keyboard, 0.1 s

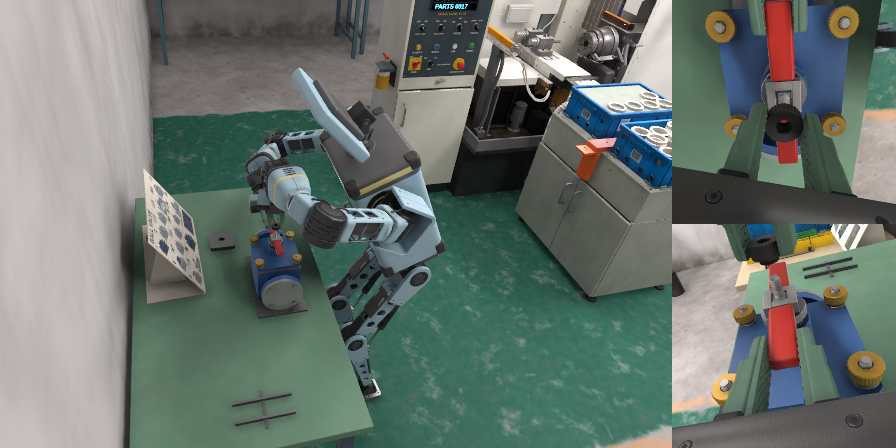R -134 1141 1383, 29 26 -92, -95 0 -30, 21. L -113 1085 1315, -1 100 0, 100 1 1, 26. Base. Camera 1357, 5 63 78, 100 -8 0

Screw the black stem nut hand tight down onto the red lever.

R> x21 L> f3 x26
